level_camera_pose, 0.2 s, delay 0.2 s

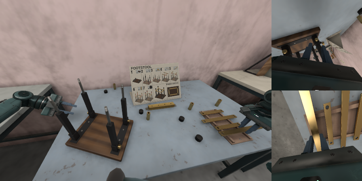R 566 430 282, 0 100 0, -17 0 99, 21. L -371 396 386, 79 58 22, 19 -57 80, 31. Base. Head -10 34. Camera 502, 0 56 83, 100 0 0
R641608321500600500483500599021 L407599347579558522519443580031 B500500500 E500500

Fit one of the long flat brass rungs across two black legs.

R618594319500600500486500599000 E501500
